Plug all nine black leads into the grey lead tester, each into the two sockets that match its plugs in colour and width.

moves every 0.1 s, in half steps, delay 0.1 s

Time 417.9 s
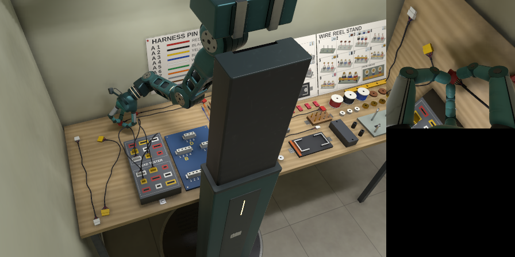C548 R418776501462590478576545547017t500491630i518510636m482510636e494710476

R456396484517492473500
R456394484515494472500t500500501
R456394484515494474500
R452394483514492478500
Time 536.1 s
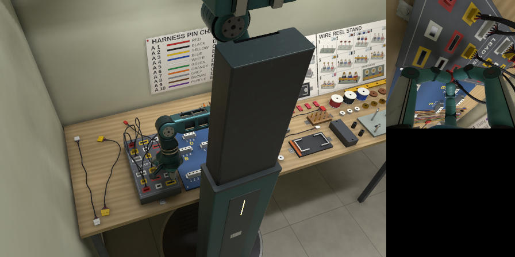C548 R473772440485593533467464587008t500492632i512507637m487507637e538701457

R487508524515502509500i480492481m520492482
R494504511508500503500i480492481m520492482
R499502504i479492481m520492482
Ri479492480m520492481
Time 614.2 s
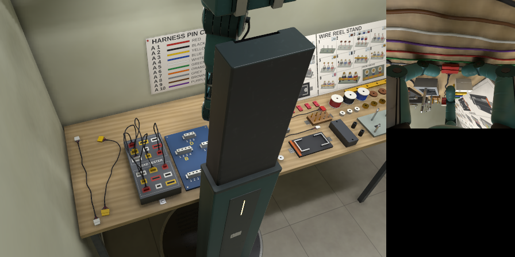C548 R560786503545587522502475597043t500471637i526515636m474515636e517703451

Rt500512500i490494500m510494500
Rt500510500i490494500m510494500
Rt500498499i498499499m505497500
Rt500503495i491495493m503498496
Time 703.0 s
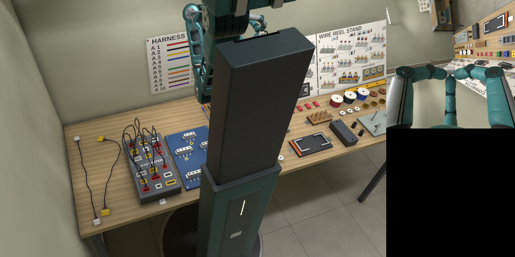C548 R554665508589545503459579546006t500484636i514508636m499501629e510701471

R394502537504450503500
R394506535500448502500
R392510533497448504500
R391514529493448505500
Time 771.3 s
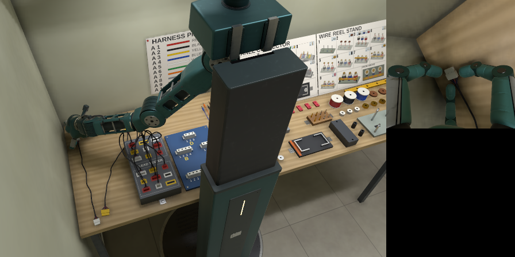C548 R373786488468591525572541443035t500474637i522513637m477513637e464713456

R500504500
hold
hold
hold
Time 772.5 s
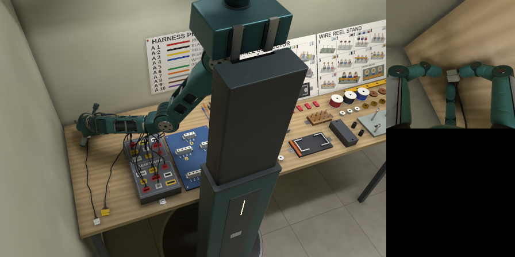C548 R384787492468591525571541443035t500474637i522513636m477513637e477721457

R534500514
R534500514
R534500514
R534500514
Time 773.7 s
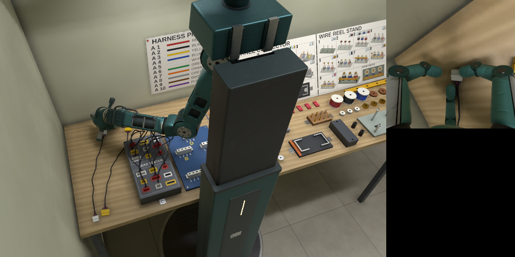C548 R399784498468591525571541443035t500474637i522513636m477513637e493728457

R497474485508556503500
R495478481507554505500
R494484477508550503500
R494486475508548501500
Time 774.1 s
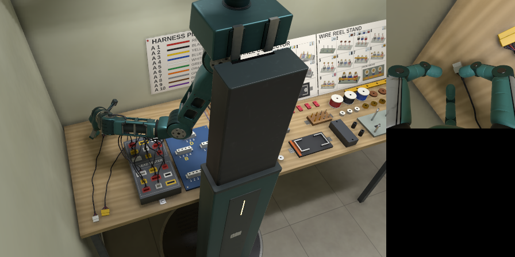C548 R400779496477589539545545423035t500474637i522513636m477513637e485725453

R495490473506544503500
R497494471504536503500
R499496471502520500500
R498498477
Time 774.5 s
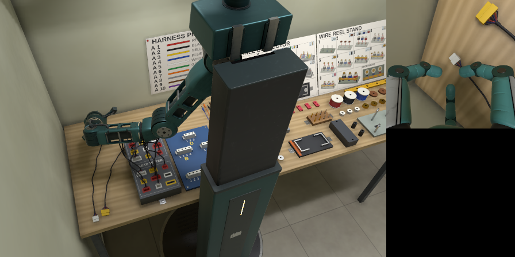C548 R399777490489587549517550415035t500474637i522513636m477513637e472719449

R500500488
hold
hold
hold
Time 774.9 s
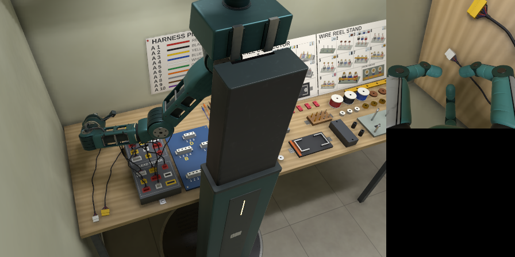C548 R399776487491587549515550415035t500474637i522513636m477513637e470717447

hold
hold
hold
hold
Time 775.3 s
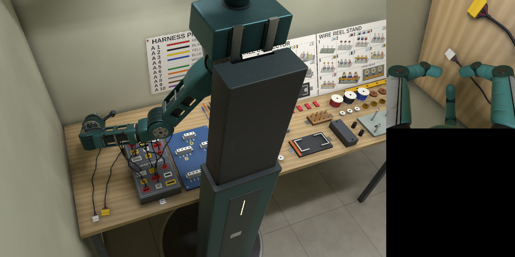C548 R399776487491587549515550415035t500474637i522513636m477513637e470717447

hold
hold
R500490510500512500500
R500480520502522498500
R498476524500526498500
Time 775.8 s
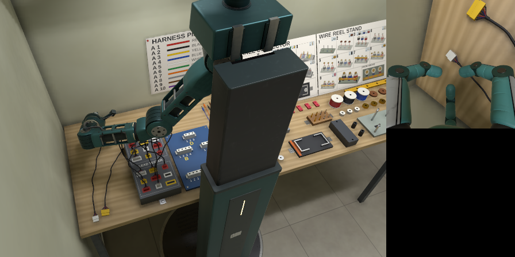C548 R399775488494587550510550414035t500474637i522513636m477513637e469716447

R498478522500524500500
R499486514500516500500
hold
hold
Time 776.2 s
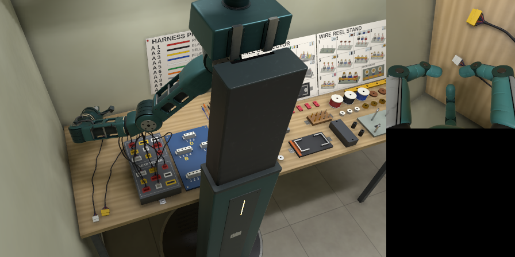C548 R399771492502587550498550413035t500474637i522513636m477513637e461710449

hold
R500500500
hold
R500504502e502508500
R500518500e502520500
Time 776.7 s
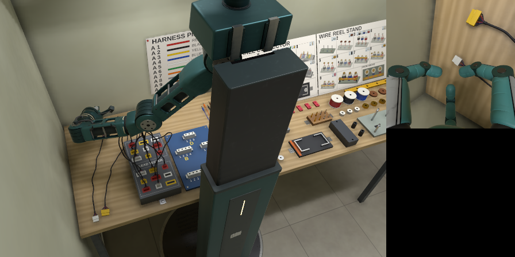C548 R399771492502587550498550413035t500474637i522513636m477513637e461710449

R502532500e500534500
R500536500e500538500
R500530500e500532500
R500516500e500518500
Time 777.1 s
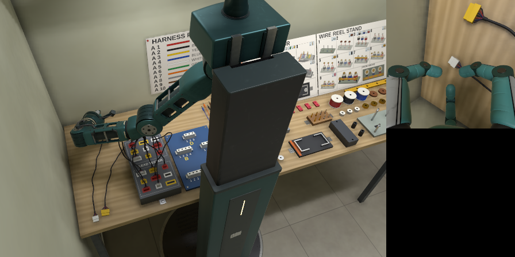C548 R399778492502587550498550413035t500474637i522513636m477513637e461716449

R500504500
hold
hold
hold
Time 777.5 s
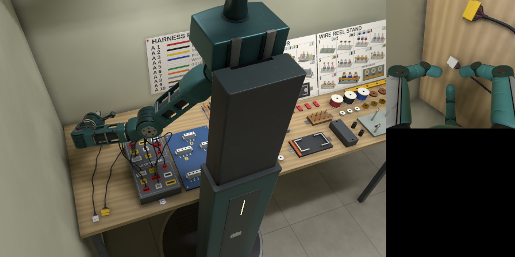C548 R399779492502587550498550414035t500474637i522513636m477513637e461718449

R506514513
R511526528
R513532531
R508530524
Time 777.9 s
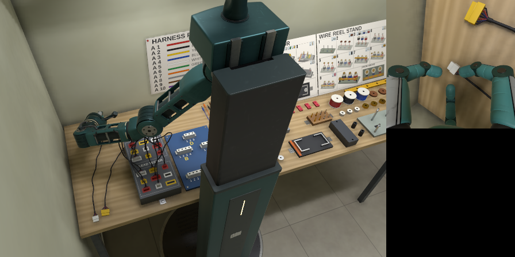C548 R400783496502587550498550414035t500474637i522513636m477513637e461719450

R504522513
R501512504
R500508500
hold
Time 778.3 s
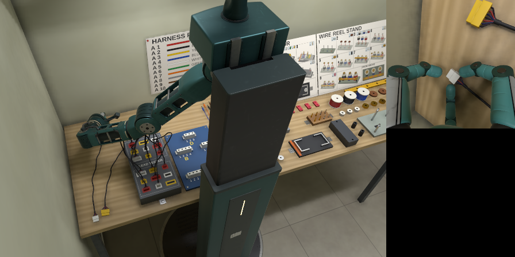C548 R401787498502587550498550414035t500474637i522513636m477513636e460717452

hold
Rt500503500i498499500m502499500
Rt500509500i494496500m506496500
Rt500513500i490494500m510494500
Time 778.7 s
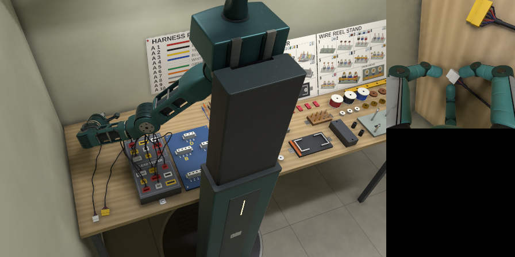C548 R401787498502587550498550413032t500476637i521512636m479512636e459717452

Rt500507500i493496500m507496500
Rt500499498i497498497m503498497
Rt500501495i490494491m510494491
Rt500507492i484491485m516491485
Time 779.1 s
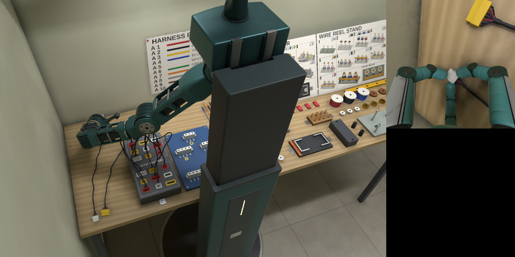C548 R401787498502587550498550413022t500484635i518510637m482510637e459717452

R500502500t500509493i482490485m518490485
Rt500505497
Rt500501500
Rt500499501
Rt500499501
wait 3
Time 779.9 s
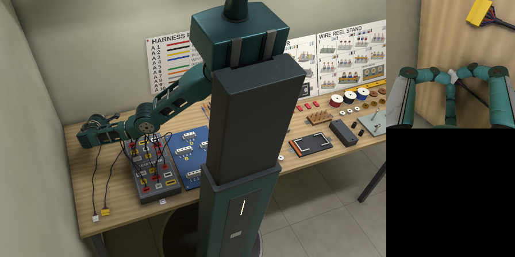C548 R401787498502587550498550413017t500491629i518510636m482510636e459717452

hold
hold
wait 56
R500498500
R500490500e504492499
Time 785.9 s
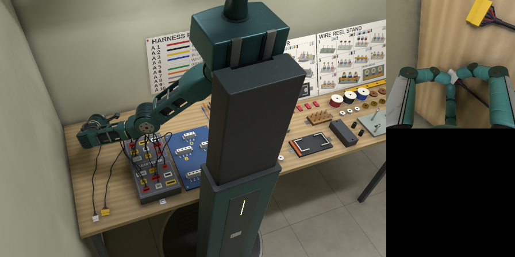C548 R401787498502587550498550413017t500491629i518510636m482510636e459717452

R500474500e502474500
R500460500e504464501
R502452500e510468500
R502452500e510470500
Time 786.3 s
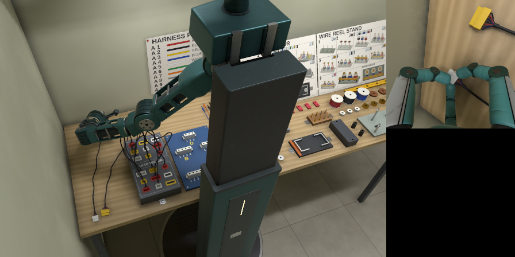C548 R401781498501587550498550413017t500491629i518510636m482510636e459713452

R502460500e504464501
R500464500e500460500
R500462500e500462500
R500462500e500462500
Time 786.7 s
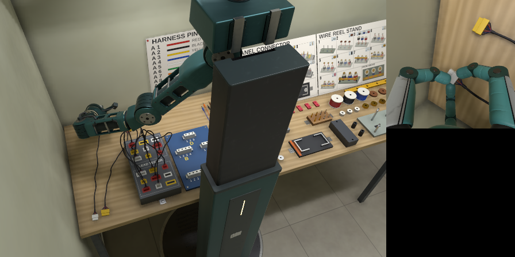C548 R401772498501587550498550413017t500491629i518510636m482510636e461705452

R500462500e500462500
R500464500e500462500
R500464500e500462500
R500464500e500462500
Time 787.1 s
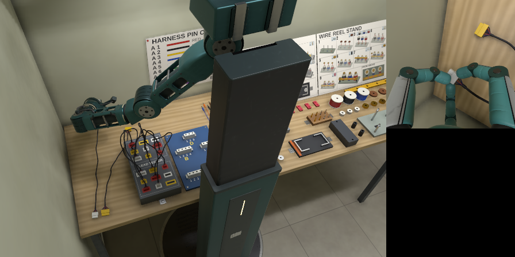C548 R401763498502587550498550413017t500491629i518510636m482510636e461697452

R500462500e502462500
R500462500e502462500
R502464500e500462500
R502468500e496458499
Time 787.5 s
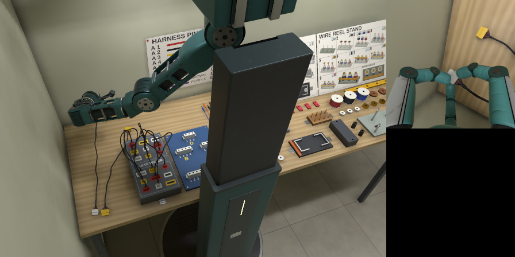C548 R401755498501587550498550413017t500491629i518510636m482510636e461689452

R500478500e490454500
Re492474501
hold
hold
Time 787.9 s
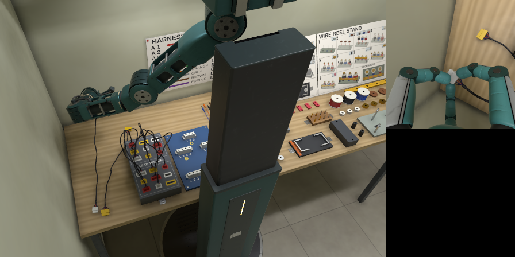C548 R401752498502587550498550414017t500491629i518510636m482510636e459681452

hold
hold
R499482506496502501500
R498462510492502501500
R499436514490500500500
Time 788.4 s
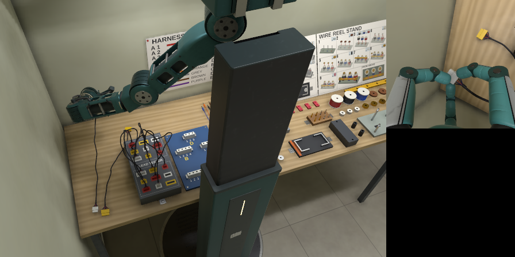C548 R401750499501587549497549413017t500491629i518510636m482510636e460682452

R499414516492498501500
R499402516500498502500
R495398515508496501500
R491398515514494501500
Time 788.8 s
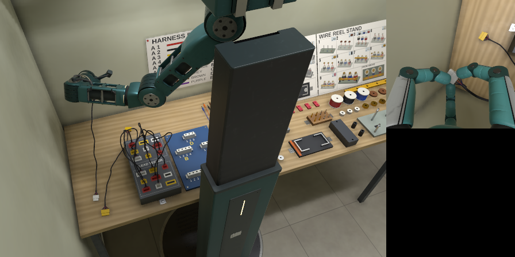C548 R401733502500589545498545411017t500491629i518510636m482510636e466687454

R492398513518492499500
R494398513522492500500
R497398516522492500500
R505398517518494501500
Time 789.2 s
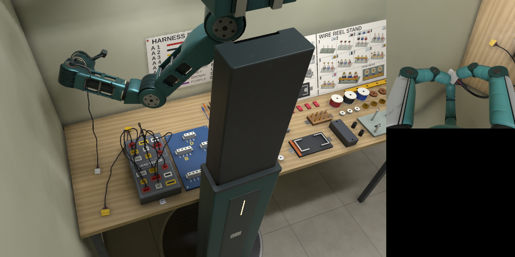C548 R399711505497583556502556417017t500491629i518510636m482510636e465686454

R513404519512496500500
R513426517508498499500
R510452512
R507478505
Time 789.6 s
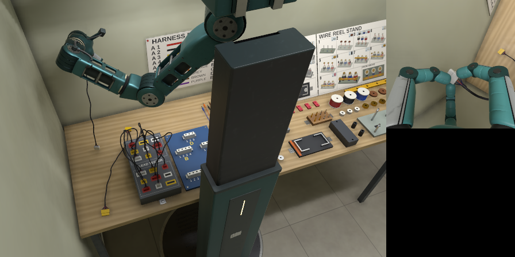C548 R401691509495577563505564423017t500491629i518510636m482510636e464685454

hold
R500500500
hold
hold
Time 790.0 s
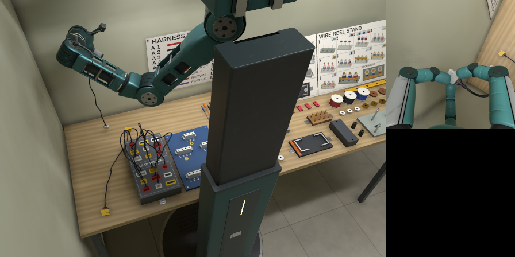C548 R402688510495577564505564423017t500491629i518510636m482510636e464685454

hold
hold
hold
hold
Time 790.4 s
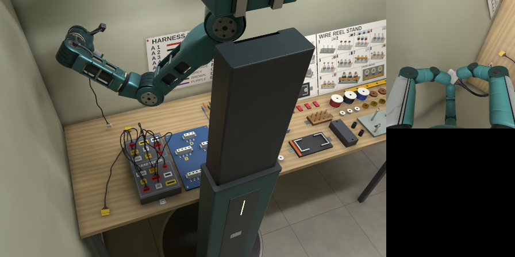C548 R402688510495577564505564423017t500491629i518510636m482510636e464685454

hold
hold
hold
hold
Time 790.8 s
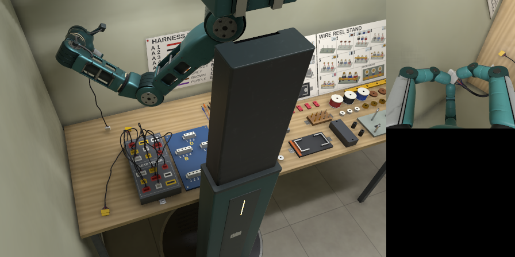C548 R402688510495577564505564423017t500491629i518510636m482510636e464685454

hold
hold
hold
hold
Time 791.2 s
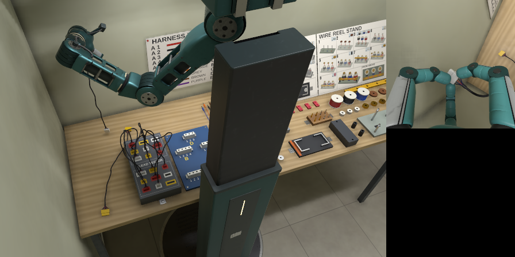C548 R402688510495577564505564423017t500491629i518510636m482510636e464685454

hold
hold
hold
hold
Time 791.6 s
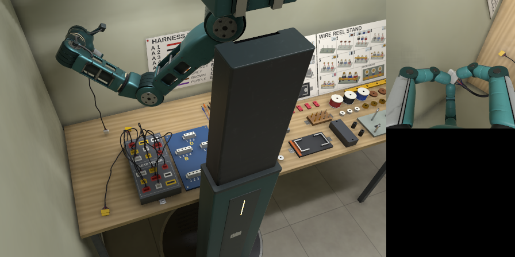C548 R402688510495577564505564423017t500491629i518510636m482510636e464685454

hold
hold
hold
hold
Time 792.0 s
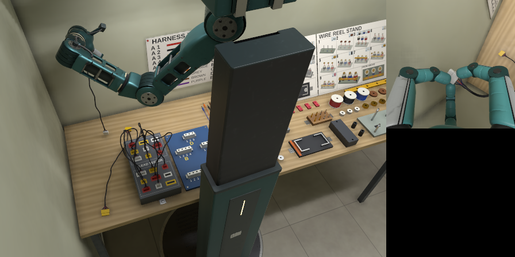C548 R402688510495577564505564423017t500491629i518510636m482510636e464685454

hold
hold
hold
hold
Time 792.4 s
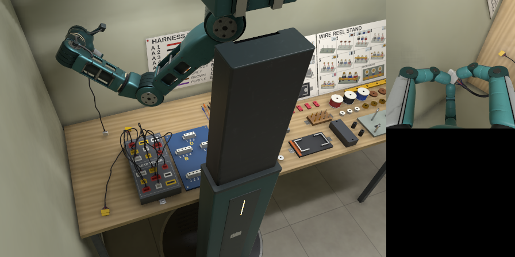C548 R402688510495577564505564423017t500491629i518510636m482510636e464685454

hold
hold
hold
hold
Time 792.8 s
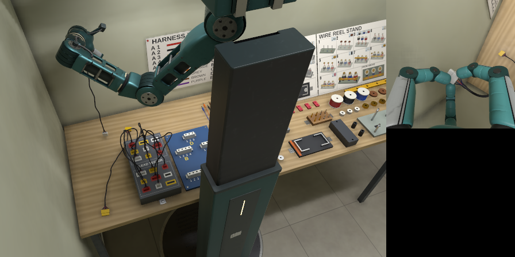C548 R402688510495577564505564423017t500491629i518510636m482510636e464685454

hold
hold
hold
hold
